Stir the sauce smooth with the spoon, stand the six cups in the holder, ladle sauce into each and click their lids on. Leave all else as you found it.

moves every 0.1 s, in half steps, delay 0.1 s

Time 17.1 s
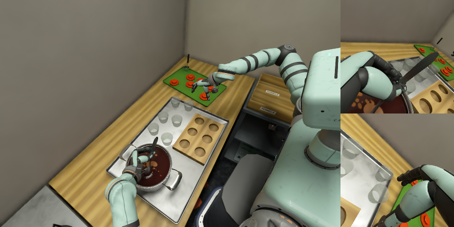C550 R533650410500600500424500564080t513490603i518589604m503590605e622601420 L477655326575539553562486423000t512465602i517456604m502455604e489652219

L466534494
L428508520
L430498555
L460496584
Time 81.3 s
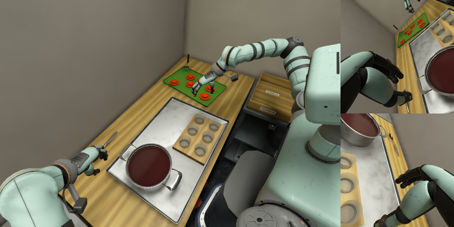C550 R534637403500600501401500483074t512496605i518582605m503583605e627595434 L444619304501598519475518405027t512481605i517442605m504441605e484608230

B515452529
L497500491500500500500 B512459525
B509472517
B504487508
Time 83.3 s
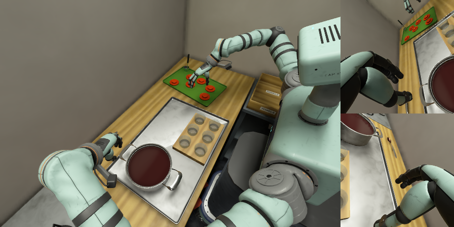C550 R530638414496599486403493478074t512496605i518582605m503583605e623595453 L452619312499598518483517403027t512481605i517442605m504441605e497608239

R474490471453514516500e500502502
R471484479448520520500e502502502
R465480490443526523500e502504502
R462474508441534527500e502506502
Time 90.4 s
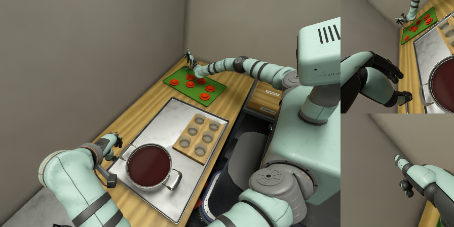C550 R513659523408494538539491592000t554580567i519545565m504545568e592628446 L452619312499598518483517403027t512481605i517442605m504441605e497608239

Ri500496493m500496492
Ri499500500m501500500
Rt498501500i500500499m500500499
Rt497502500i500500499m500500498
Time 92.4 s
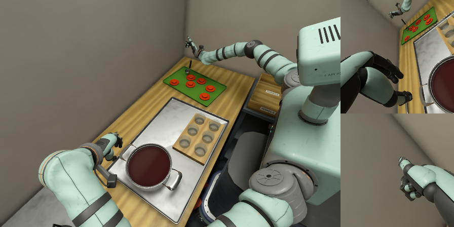C550 R513635517400494508508490599000t546584565i519541555m504542556e607607453 L452619312499598518483517403027t512481605i517442605m504441605e497608239

R494490402502462502500i501500497m500501497e528480505
R493498397502462500500
R493498397500462500500i500501497m500501497
R493498397500462502500i500501497m500501497
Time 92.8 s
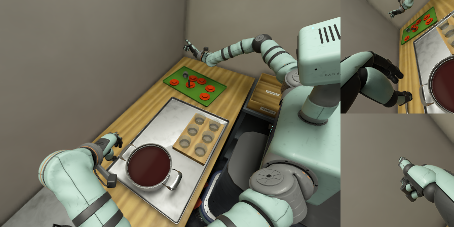C550 R511634495402493481482490598000t546584565i520541552m504542554e614602454 L452619312499598518483517403027t512481605i517442605m504441605e497608239

R491496397502462502500m500501497
R491498397502462502500i500501497m500501497
R491498397500464502500i500501497m500501497e492494499
R491498397500464500500i500501497m500501497e486492498
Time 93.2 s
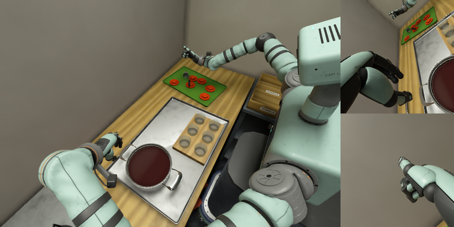C550 R508634472411492456456489589000t546584565i519541550m504541552e615601454 L452619312499598518483517403027t512481605i517442605m504441605e496608239

R491498395502462500500m500501497e484496497
R491496397502462502500i500501497m500501497
R491498397500462502500m500501497
R489498397500464500500m500501497
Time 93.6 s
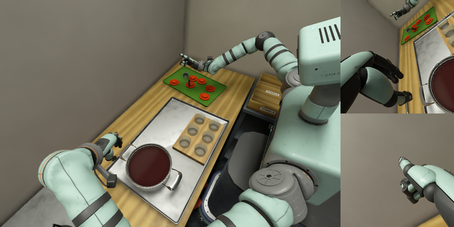C550 R506633449426492433434488574000t546584565i519540548m504540550e612600453 L452619312499598518483517403027t512481605i517442605m504441605e497608239

R489498397500464500500m500501497
R489498397500462500500m500501497e457498491
R491498397500464502500m500501497e451496488
R491498397502464502500m500501497e451504488
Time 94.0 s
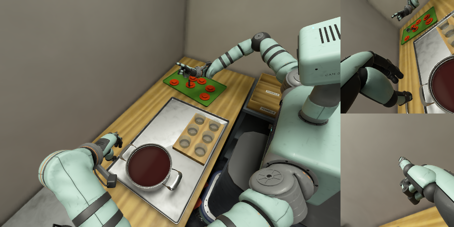C550 R504633426447492416417488554000t546584565i519539548m505539548e605600452 L452619312499598518483517403027t512481605i517442605m504441605e497608239

R489498397502464500500m500501497e448504485
R489496399500464500500e442502480
R491496397500464500500m500502498e439502476
R491496397500466502500e436504471
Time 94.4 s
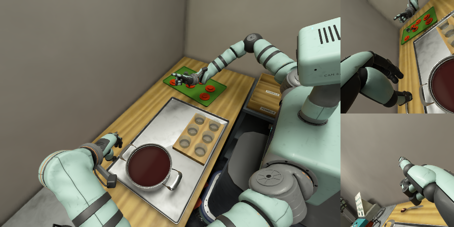C550 R502633403472492404405488529000t546584565i519539548m505538545e593600448 L452619312499598518483517403027t512481605i517442605m504441605e497608239

R491498399500466502500
R489496397502464500500
R489496397502464500500
R489498397500466500500
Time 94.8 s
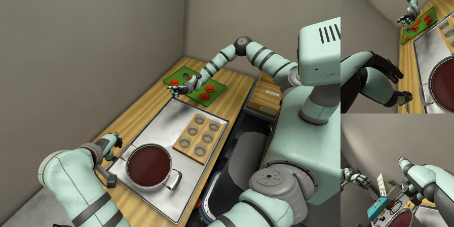C550 R499634379498492400401487503000t546584565i519539548m505538545e578602440 L452619312499598518483517403027t512481605i517442605m504441605e497608239

R491496397500466502500
R491496397500466502500
R491496397502466500500e432506424
R491496397502466500500e433508414
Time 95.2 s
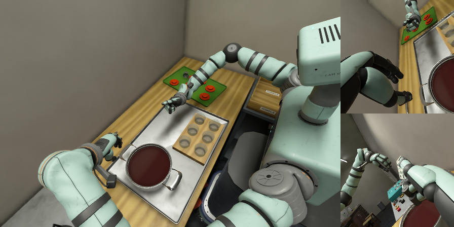C550 R497634356525492404404486476000t546584565i519539548m505538545e563603426 L452619312499598518483517403027t512481605i517442605m504441605e497608239

R491496395500468502500e440518409
R492496401500470502500
R492498412500472500500
R495496434500478500500
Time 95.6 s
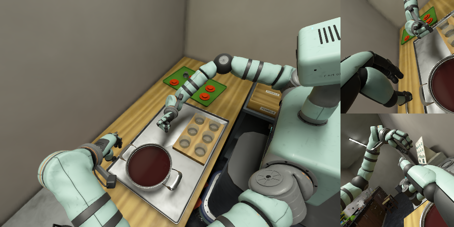C550 R495634334549493413413486452000t546584565i519539548m505538545e552608405 L452619312499598518483517403027t512481605i517442605m504441605e497608239

R499496457500486500500
R503496480
hold
hold
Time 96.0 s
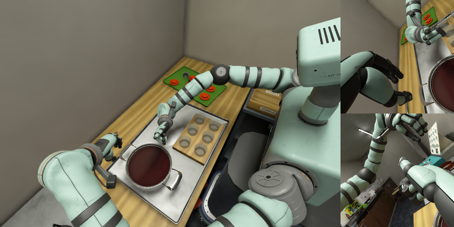C550 R495634326557493418418486445000t546584565i519539548m505538545e550610399 L452619312499598518483517403027t512481605i517442605m504441605e497608239

hold
hold
hold
hold
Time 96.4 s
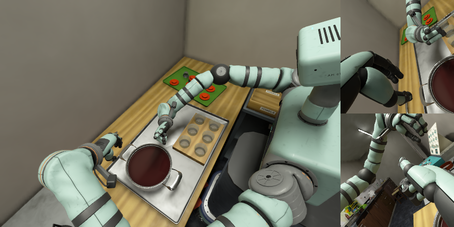C550 R494634326556493418418486445000t546584565i519539548m505538545e550610399 L452619312499598518483517403027t512481605i517442605m504441605e497608239

R506498503
hold
hold
hold
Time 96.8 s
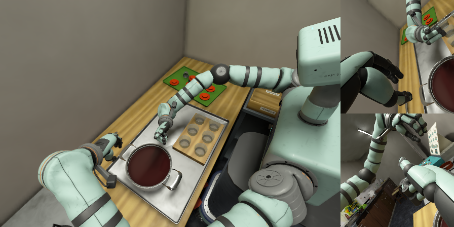C550 R495634326556493418418486445000t546584565i519539548m505538545e550610399 L452619312499598518483517403027t512481605i517442605m504441605e497608239

R502496500
R497496508501506506500
R482496521501516516500
R465496539502530527500
R447498560506544537500
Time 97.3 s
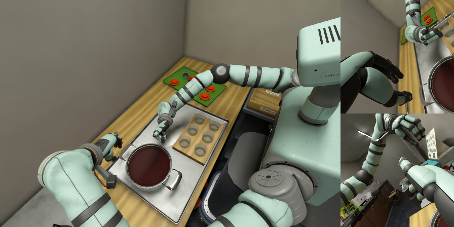C550 R491634329549498413415479452000t546584565i519539548m505538545e551610403 L452619312499598518483517403027t512481605i517442605m504441605e497608239

R433500588512556547500e523524557
R419504620520568550500e531532568
R411508657532580550500e542530576
R414514699545590546500
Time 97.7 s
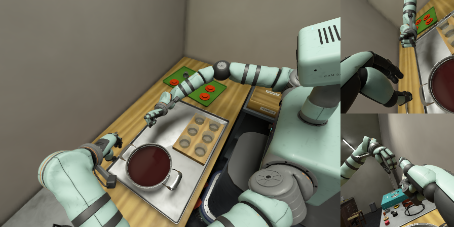C550 R473636351502520402413452488000t546584565i519539548m505538545e558615418 L452619312499598518483517403027t512481605i517442605m504441605e496608239

R431522742560594539500
R459532781573598524500
R493538797582594506500
R525548776588580482500
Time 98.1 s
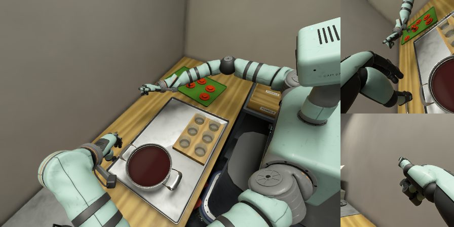C550 R458643408436553445430430515000t546584565i519539548m505538545e575622437 L452619312499598518483517403027t512481605i517442605m504441605e497608239

R552552744587566464500e556496542
R581548720581556451500e549496533
R606542700573544439500e548496528
R626532677562534433500e544494526
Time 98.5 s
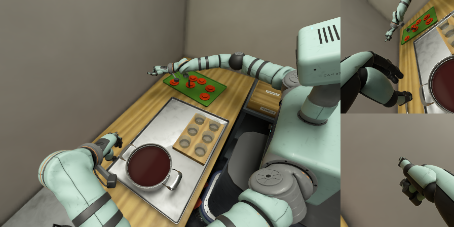C550 R472656464448583520416446509000t546584565i519539548m505538545e588620445 L452619312499598518483517403027t512481605i517442605m504441605e497608239

R635526648552524432500e541494521
R634514622541516434500e536492516
R624504594531512438500e530492513
R608498569521508447500e523494510
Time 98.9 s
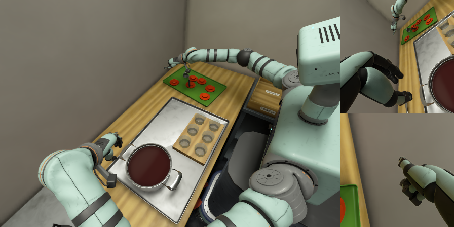C550 R502661496497583555401489511000t546584565i519539548m505538545e598619450 L452619312499598518483517403027t512481605i517442605m504441605e497608239

R585494549515504458500e515496507
R559492532509502469500e508496501
R534496516503500482500
R513496504501500492500
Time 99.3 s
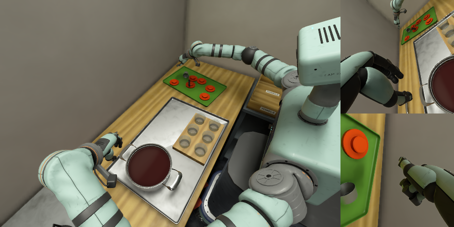C550 R520660506521575563402516513000t546584565i519539548m505538545e602618451 L452619312499598518483517403027t512481605i517442605m504441605e497608239

R504496499
hold
hold
hold
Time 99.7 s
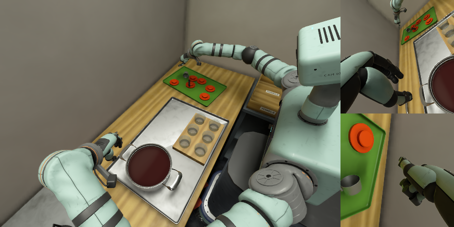C550 R520660507522574563403518513000t546584565i519539548m505538545e602617451 L452619312499598518483517403027t512481605i517442605m504441605e497608239

hold
hold
R501496496
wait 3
Rt502498501i500498499m500501497
Rt512486510i499489515m500495505
Rt513460527i498495541m500498534
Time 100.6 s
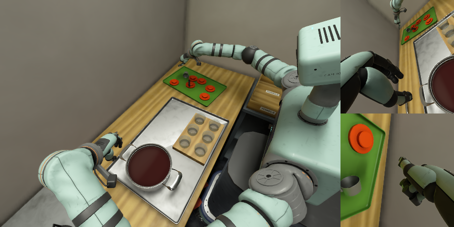C550 R520660506522574563402518513000t547583566i519538547m505537544e602617451 L452619312499598518483517403027t512481605i517442605m504441605e497608239

Rt494434537i499525557m499529559
Rt460425530i501556543m499550553
Rt458441515i502550519m499551529
Ri500533499m500533505
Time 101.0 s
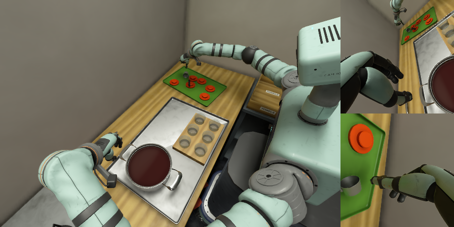C550 R520660506522574563402518513039t537514606i518567608m504566604e602617451 L452619312499598518483517403027t512481605i517442605m504441605e497608239

Rt486484497i499514497m500516499
Rt492492498
hold
hold
